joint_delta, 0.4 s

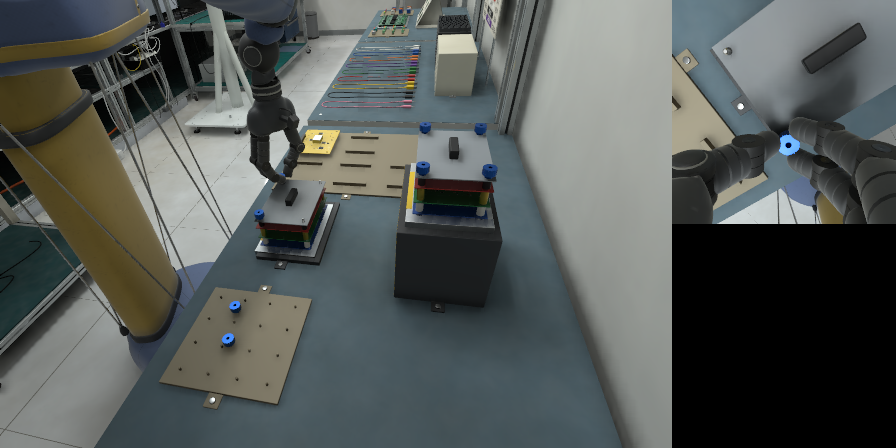R joints 76 54 -107 129 -72 -25 -53, 487 -268 106, 0 0 -100, -81 -58 0, 6, tips 0 -15 177, 15 14 177, -15 14 178. Torso joints 894. Base. Camera 570 -1029 538, 3 78 -62, 99 -10 -7

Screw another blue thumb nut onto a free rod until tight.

R487505518498492500939494t500508497i500495498m500493498 B500500500
